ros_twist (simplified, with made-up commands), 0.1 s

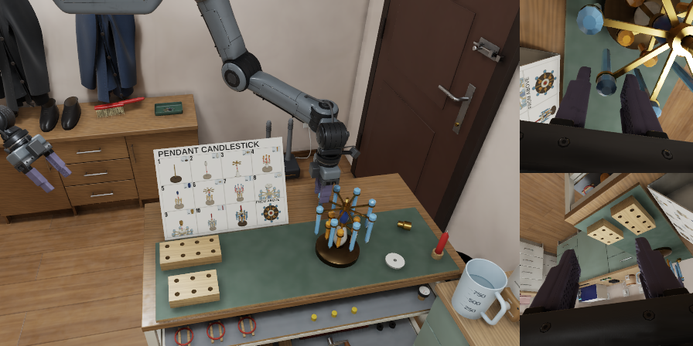R 349 -147 299, 21 57 -79, -94 34 0, 60. L 323 597 215, 1 -2 -100, 98 17 0, 34. Base. Camera 1217 373 1016, -78 3 -63, 3 100 2

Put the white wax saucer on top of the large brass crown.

right_twist: {linear: {x: 0.000, y: 0.000, z: 0.000}, angular: {x: 0.00, y: 0.00, z: 0.00}}
right_gripper: {position: 0.060}
left_twist: {linear: {x: 0.000, y: 0.000, z: 0.055}, angular: {x: 0.00, y: 0.00, z: 0.00}}
left_gripper: {position: 0.034}
cmd_vel: {linear: {x: 0.000, y: 0.000}, angular: {z: 0.00}}
